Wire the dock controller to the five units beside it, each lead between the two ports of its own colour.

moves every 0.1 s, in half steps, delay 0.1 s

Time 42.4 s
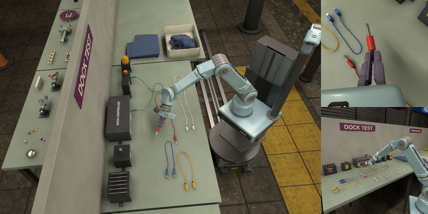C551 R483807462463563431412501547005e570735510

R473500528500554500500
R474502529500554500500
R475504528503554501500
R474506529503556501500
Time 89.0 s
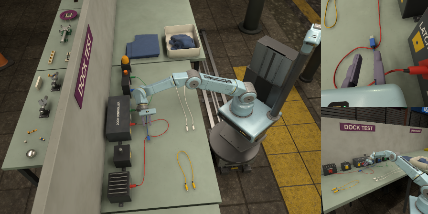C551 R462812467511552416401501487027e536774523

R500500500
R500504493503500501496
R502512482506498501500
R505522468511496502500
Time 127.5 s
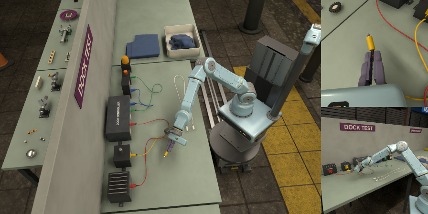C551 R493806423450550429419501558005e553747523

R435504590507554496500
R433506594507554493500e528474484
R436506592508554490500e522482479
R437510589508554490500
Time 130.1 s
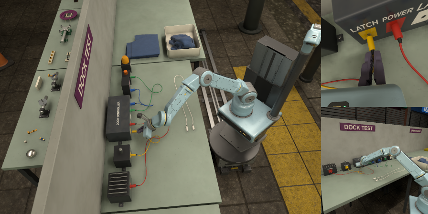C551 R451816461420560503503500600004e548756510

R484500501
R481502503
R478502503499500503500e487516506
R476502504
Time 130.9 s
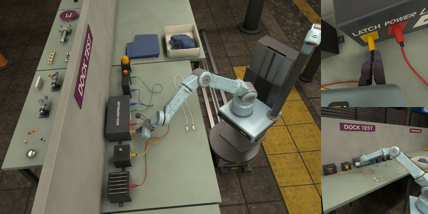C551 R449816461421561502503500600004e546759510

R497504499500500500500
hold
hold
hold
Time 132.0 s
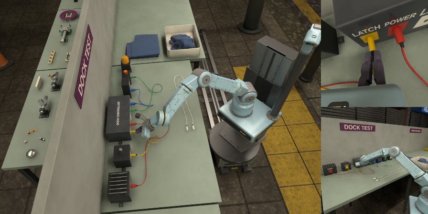C551 R449816461421561503503500600005e547758510

hold
R499502498500500500500
hold
hold
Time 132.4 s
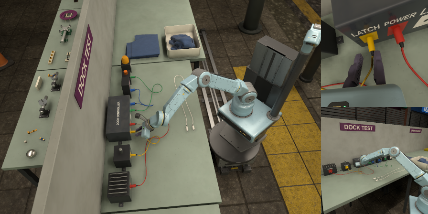C551 R448816461421562503503500600025e546759510

hold
R511492498
R528478499500496500500
R548456500500486500500
R562440503500474500500
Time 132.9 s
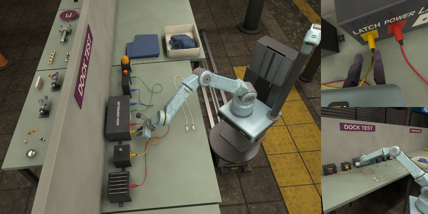C551 R451814461421561502502500600025e548756511

R569444507498460501500
R576460514496450505500e555434581
R573482524496450508500e550448580
R567496525497454507500e533468583
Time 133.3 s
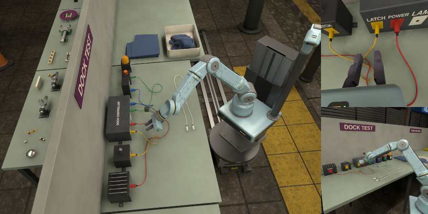C551 R464804462422560484480500598025e559741523

R559502524496458505500e514490594
R558504527495458503500e508504603
R567504530495454503500e510512610
R574504533495450503500e517512606
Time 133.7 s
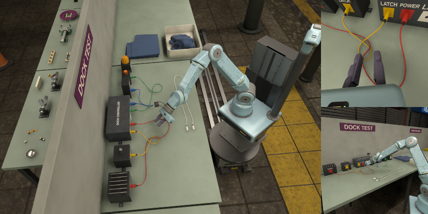C551 R480804468431556454445500583025e564737543

R579506537498444501500
R582506537502444499500
R586508540503442498500
R583510539507444496500
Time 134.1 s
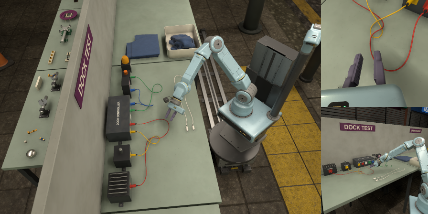C551 R497805475454555431417500556025e570738562

R581514536509442496500
R572520527508446497500
R557526518508452497500
R540526507506460498500
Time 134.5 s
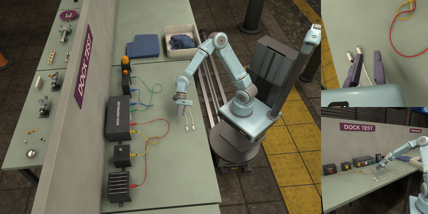C551 R514808483486561422402500518025e575737568

R527526497504466499500
R516524495502476499500
R507516493500486500500
R502508496500494500500
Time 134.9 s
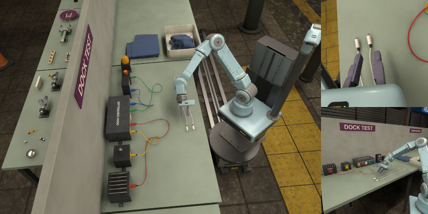C551 R521814483506563423400501493025e571740568

R499502498500498500500
hold
hold
hold
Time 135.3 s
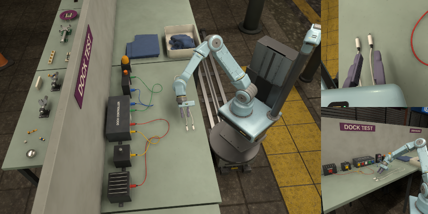C551 R521815482508563423401501490025e569741568

R504512492500498500500
R506526484500494500500
R508536476500494500500
R507538474500496500500
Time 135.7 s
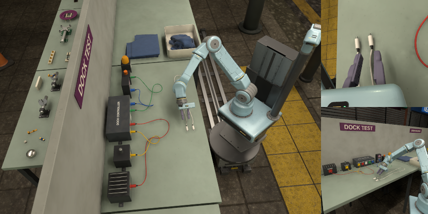C551 R522818480510563423401501487025e567743567

R508536476
R507530481
R506520491
R504512495
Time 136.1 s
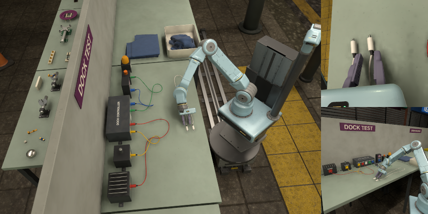C551 R524826475511563423401501486025e561747565

hold
R502500499
R501500502500498500475
hold
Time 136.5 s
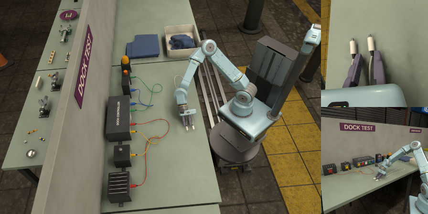C551 R524827475511563423401501486025e560748565

hold
hold
hold
hold
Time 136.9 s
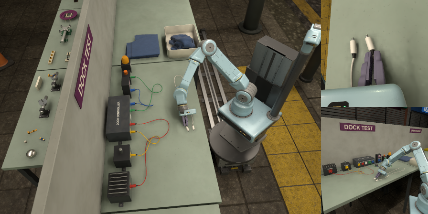C551 R524827475512563423401501485005e560748565

hold
hold
R497476499500510500500
R490450499500522500500
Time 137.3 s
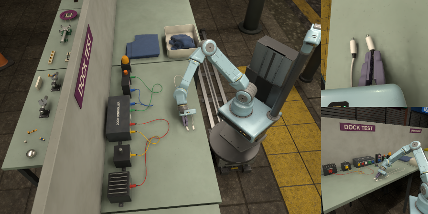C551 R524826475511563423401501486004e560748565

R478434503498534501500
R462432508496544501500
R447440511493552500500e544468502
R434456512491554501500e525486505
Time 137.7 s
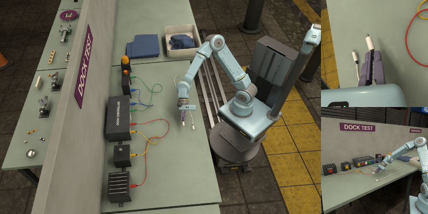C551 R518812476489562422401500514004e571738564

R420474517492556503500e505502511
R416484517493558504500
R411492520495558503500
R414498523497556502500
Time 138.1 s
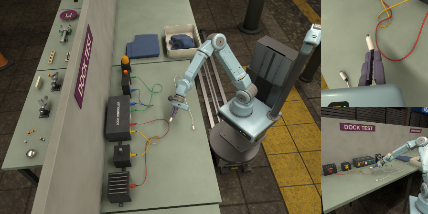C551 R501806479456557430416501554004e573737565

R414502523500558500500
R414506523503560498500
R416508522506558494500
R417512523506558491500
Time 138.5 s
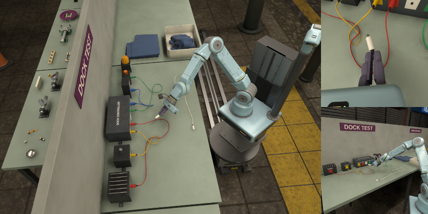C551 R482807484431557455446501584004e568738559

R421514521506556491500
R421518518506554491500e458522425
R425532513504552492500
R433542508502544496500
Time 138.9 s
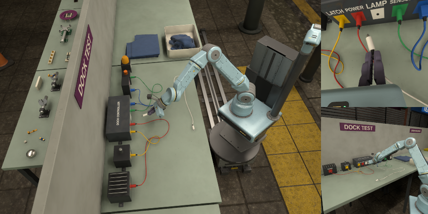C551 R467809489423562484480501598004e562739540

R443534501502528499500
R451522499502514499500
R467512498500506500500
R484506498
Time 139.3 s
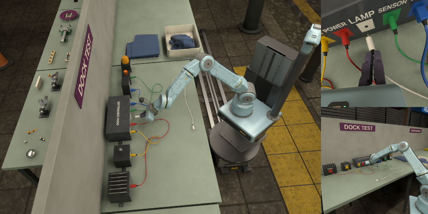C551 R454815490423564502503500600004e552748532

hold
hold
hold
R497500499500502500500
R492500498501506502500
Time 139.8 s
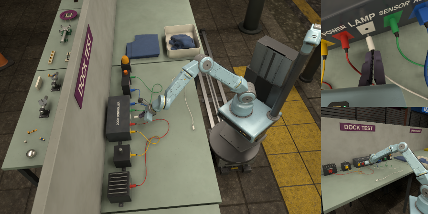C551 R452816490423564503504500600004e551749531

R490502495501508502500
R491502497501506502500
R490500499
R490500499
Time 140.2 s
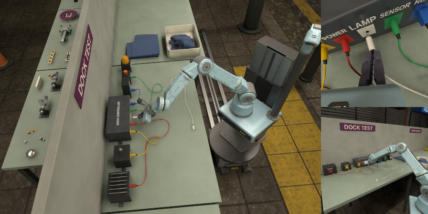C551 R450816489423563507508500600004e550751529

R490500499
R490500499
R487500499
R486500500
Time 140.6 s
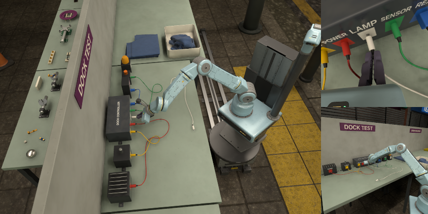C551 R449816489423563507509500600004e549752528

R483500499
R479502502
R478502503
R479502502
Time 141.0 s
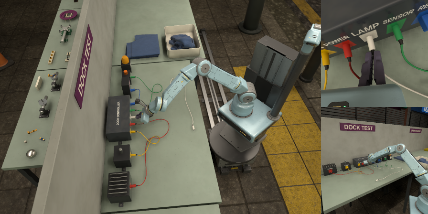C551 R447816489423564507508499600004e548753528

R477502501
R471502500
R467502500
hold
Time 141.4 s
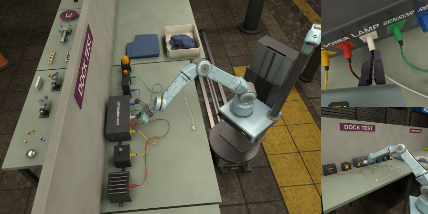C551 R447816489424564507508499600004e547754528

R497504499500500500500
hold
hold
hold
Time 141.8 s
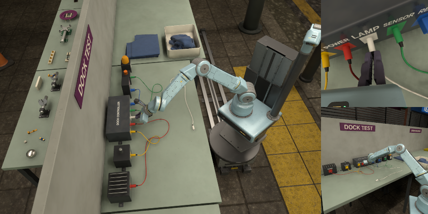C551 R446816489424564507508499600005e547754528

hold
hold
R502504499
hold
hold
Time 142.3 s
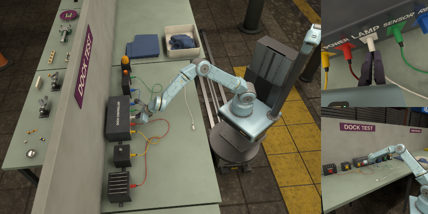C551 R446816489424564507509499600005e547754528

R500500500500500500500
hold
hold
hold
R500500500500500500519
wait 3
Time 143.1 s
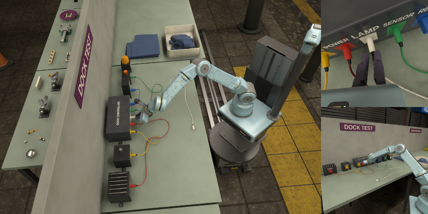C551 R446816489424564507508499600018e547754528

R506496498
R522484497499498498500
R541466497499490498500
R555446497500478500500
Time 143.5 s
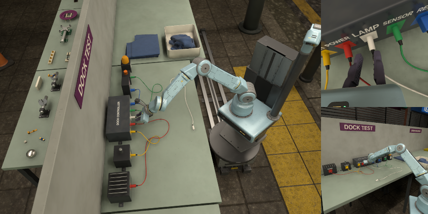C551 R448814488424565507508499600025e549752528

R563442494499466503500
R570456494497456507500
R574474497497450509500e561454560
R575490498497450509500e547470567
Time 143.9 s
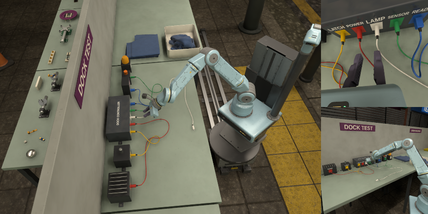C551 R460804487423563492489499599025e561739537

R575500498496452508500e532490585
R581504500496452508500e522508603
R585506502493448507500
R588506500493446507500
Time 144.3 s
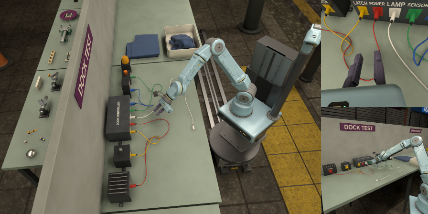C551 R479803487429558460451499587025e569736555

R589506501495446503500
R589508501498446501500
R591508500500446500500
R590510503502446499500
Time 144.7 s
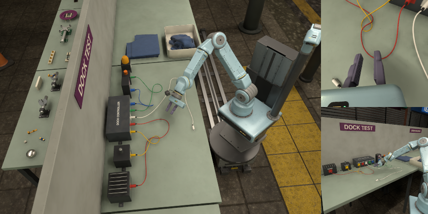C551 R498805487449555434421499561025e575738571

R591512505503446498500
R586516503505446497500
R581520500507446496500e501500502
R565524493506452498500
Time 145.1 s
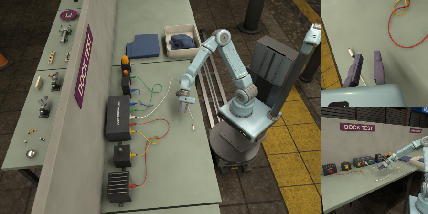C551 R518808488480557421403500525025e581736573

R548526490504458499500
R533526488502466499500
R518522488500476500500
R511516491500484500500
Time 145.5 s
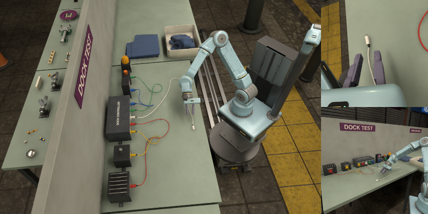C551 R529813486505560420400500494025e577738573

R504510495500490500500
R501504497
hold
R500500500
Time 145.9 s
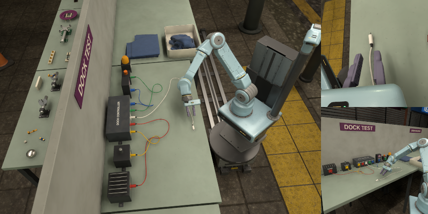C551 R531815485512560421401500485025e573741573

hold
R502502499
R503512491
R507522481
R509532473500498500500
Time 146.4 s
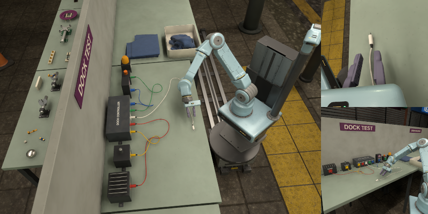C551 R531817483512560421401500485025e572741573

R509538470
R510534475
R510528482
R506518491
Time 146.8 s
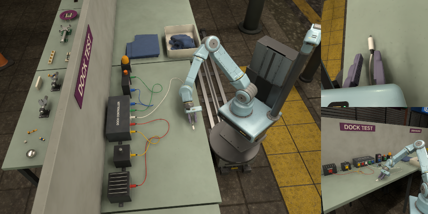C551 R533824478512560421401500485025e566746571

R504512495
R503506498
hold
hold
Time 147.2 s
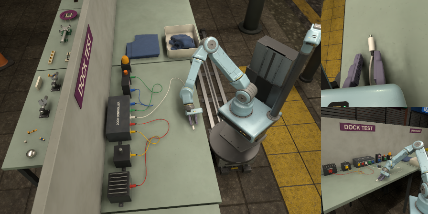C551 R534827476512560421401500485025e564747571

R500498500502500499475
hold
R500500500
hold
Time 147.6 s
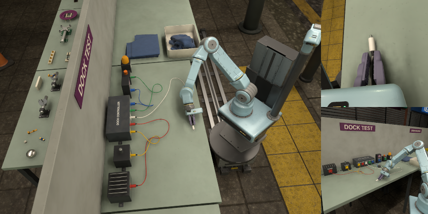C551 R534826476513560421401501485005e564747570

hold
hold
hold
hold
R496478505500508500500
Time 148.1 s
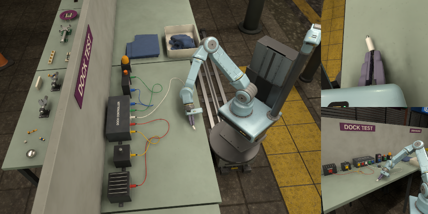C551 R534827476513560421401501485005e564747570

R489454512500520500500e544470512
R475438535500532500500e567458518
R458432561500540500500
R448444584498540501500
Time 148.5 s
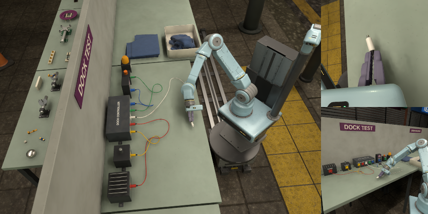C551 R531818480501561420400501499005e573741572

R438460598498542501500
R433474609500540500500
R434484610500536500500e537494524
R431492614500534500500e525504527
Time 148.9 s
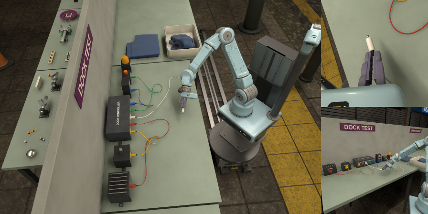C551 R519808501477560424404501529005e588734576

R435496612500534500500e515506523
R433498613500534500500e509506518
R433500616500534500500e504508517
R435500612502534499500e498512516
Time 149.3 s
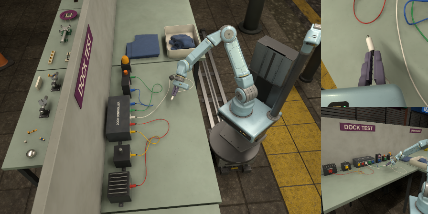C551 R504807526458560432415501553004e592735581

R435498612502534499500e493512514
R434500615500534500500e486514512
R434502615501534502500e482518512
R434502615501532502500
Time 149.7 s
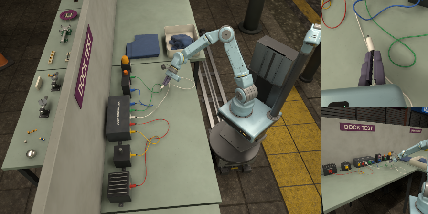C551 R490807551443561444431501572004e590737584

R434504615500534500500
R434504615500534500500
R434506615502534499500
R435508612502534499500e457532507
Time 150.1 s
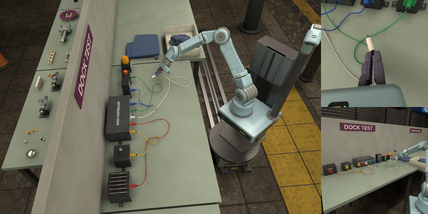C551 R478807573432560458448501586004e584742586

R433508613501536502500
R432512612501538502500
R431518603500538500500
R429528578502538499500
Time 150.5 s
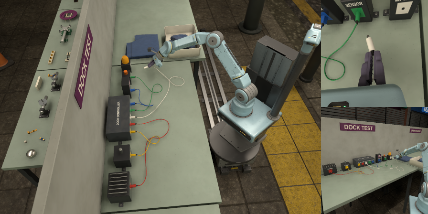C551 R462809601423561480475501597004e574750587

R433536551502536499500
R441532520501526502500
R452522503501516502500
R468512495
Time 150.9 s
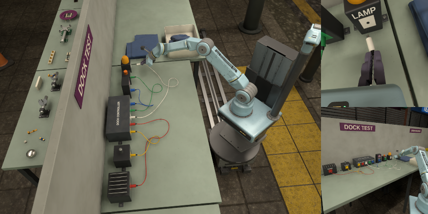C551 R448815614421561500500500600004e559760582

R482504495500502500500
hold
R498500497
hold
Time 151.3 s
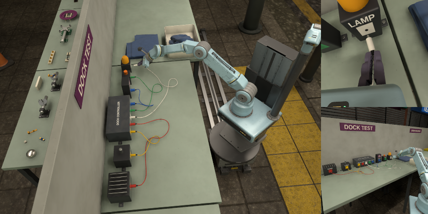C551 R444816613420561503503500600004e555763579

hold
hold
R497500499500504500500
R492502498500508500500
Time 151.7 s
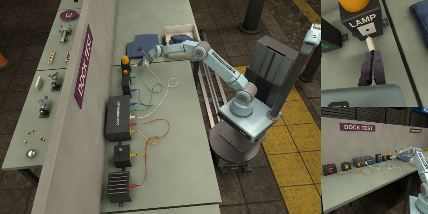C551 R443816613420561502503500600004e555763579

R488502496502508499500
R489500498
R489500498500502500500
R490500499
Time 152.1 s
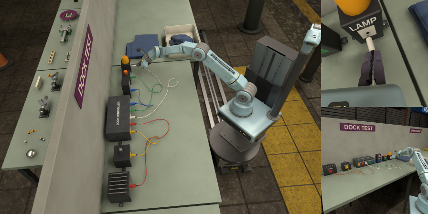C551 R441816612421561507508500600004e553764576

R489500498
R483500497
R481502496
R475502495
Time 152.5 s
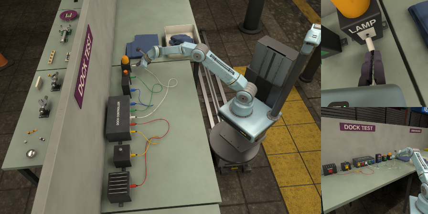C551 R441816613422562507509500600004e551765575

R472502490
R467504486
R463504484
R496504501500500500500
